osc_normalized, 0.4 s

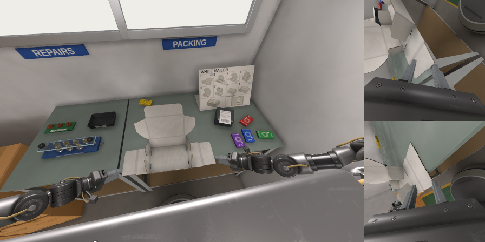R 331 -261 40, 44 64 -63, -32 -54 -78, 39. L 352 286 41, 39 -67 -63, -27 57 -78, 41. Base. Head -10 52. Camera 123 -13 713, 61 -11 -79, -18 -98 0

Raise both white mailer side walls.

[-0.097, -0.121, -0.125, 0.125, -0.265, 0.328, 0.19, -0.085, 0.126, -0.127, -0.160, -0.273, -0.321, 0.18, 0.000, 0.000, 0.000, 0.000, 0.000]
